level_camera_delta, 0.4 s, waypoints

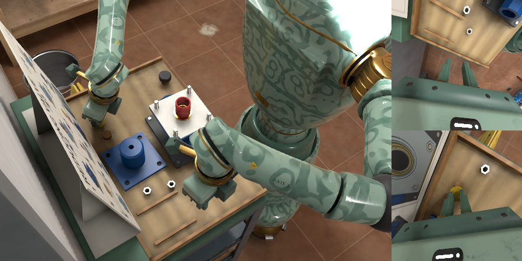R -217 858 573, -27 96 8, 28 0 96, 15. L 61 752 315, 1 100 -1, 71 0 70, 27. Base. Camera 898, 4 84 53, 100 -4 0

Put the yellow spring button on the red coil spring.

R506464499500500500485 L500500500 B500500500
